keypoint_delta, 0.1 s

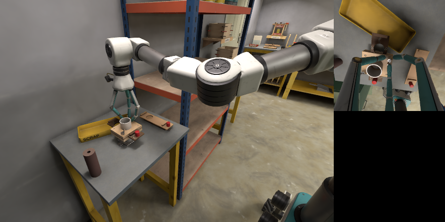R -172 393 594, 0 100 0, 84 0 54, 27, tips 0 -20 199, 17 10 200, -17 10 200. Base. Camera 476, 0 51 86, 100 0 0

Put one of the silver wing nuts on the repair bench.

R500500500509500506491500495t500505500i495497500m505497500 B500500500
